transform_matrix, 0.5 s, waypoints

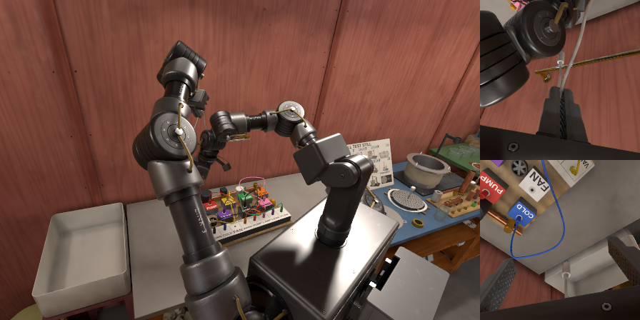R 612 -54 288, 21 20 -96, -68 73 0, 110. L 609 -61 581, 29 -58 -77, 89 45 -1, 3. Camera -86 460 922, 58 -63 -51, -70 -71 7
right matrix: -0.702 -0.679 0.213 0.612 -0.648 0.734 0.203 -0.054 -0.294 0.004 -0.956 0.288; gripper: 0.110
left matrix: -0.348 0.893 0.286 0.609 0.682 0.450 -0.576 -0.061 -0.643 -0.005 -0.766 0.581; gripper: 0.003

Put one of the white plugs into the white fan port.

right matrix: -0.702 -0.679 0.215 0.616 -0.648 0.734 0.203 -0.051 -0.296 0.003 -0.955 0.288
left matrix: -0.347 0.893 0.286 0.608 0.683 0.450 -0.576 -0.061 -0.643 -0.005 -0.766 0.581; gripper: 0.000
